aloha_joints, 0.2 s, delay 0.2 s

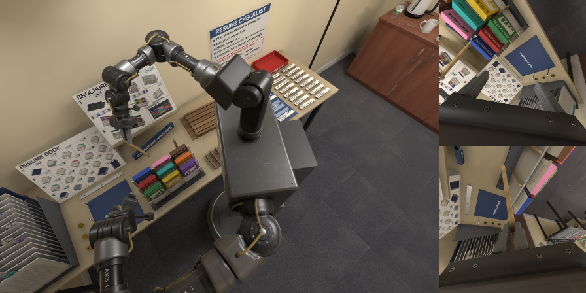R joints 96 50 -95 103 -59 16 79, 549 -234 377, 10 51 -85, -94 34 9, 11. L joints 93 32 -97 117 -54 -18 148, 532 73 356, 34 -45 -83, 44 85 -28, 98. Torso joints 921. Base. Camera 158 306 1184, -3 -49 -87, -99 12 -3
[1.629, 0.551, -1.700, 2.042, -0.942, -0.306, 2.575, 0.89, 1.668, 0.879, -1.667, 1.796, -1.028, 0.279, 1.378, 0.10, 0.921, 0.000, 0.000, 0.000]

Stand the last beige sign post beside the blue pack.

[1.629, 0.550, -1.700, 2.042, -0.943, -0.306, 2.577, 0.89, 1.639, 0.716, -1.639, 1.668, -1.006, 0.065, 2.003, 0.00, 0.921, 0.000, 0.000, 0.000]
